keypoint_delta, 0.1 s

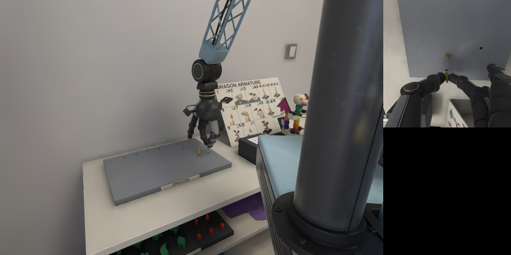R 53 338 778, 0 100 0, -47 0 88, 5, tips 0 -15 175, 30 99 175, 0 13 177, -30 99 175. Camera 409, -1 34 94, 100 4 0

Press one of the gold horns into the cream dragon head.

R511487498497501504501501496t500512495i500500500m500481491r500500500
